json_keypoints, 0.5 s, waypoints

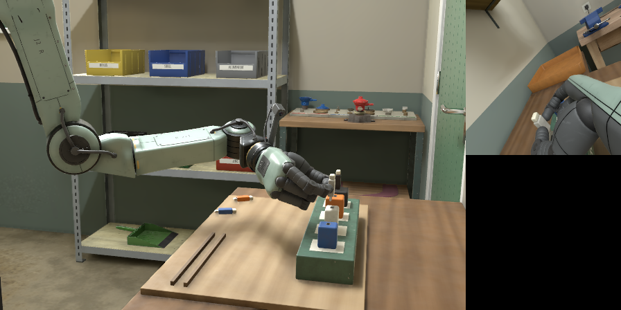R 665 45 931, 92 -13 -36, -14 -99 0, 5, tips 22 38 129, 24 70 131, 8 54 76, -14 52 67. Base. Camera 641 -974 1201, -16 97 -20, 99 16 1
{"arm": {"points": [554.2, 61.1, 974.3, 666.7, 57.5, 930.8, 663.1, 33.2, 930.7], "thumb": [22.5, 38.3, 128.5], "index": [24.2, 69.9, 130.5], "middle": [8.3, 54.1, 75.6], "ring": [-13.6, 52.2, 67.0]}, "base": [0.0, 0.0, 0.000]}

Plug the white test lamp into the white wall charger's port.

{"arm": {"points": [554.5, 61.2, 966.0, 667.9, 57.5, 925.6, 665.2, 37.1, 925.2], "thumb": [23.2, 42.7, 127.1], "index": [25.2, 65.4, 128.5], "middle": [8.3, 53.5, 75.6], "ring": [-13.6, 52.3, 67.0]}, "base": [-0.1, 0.0, 0.000]}
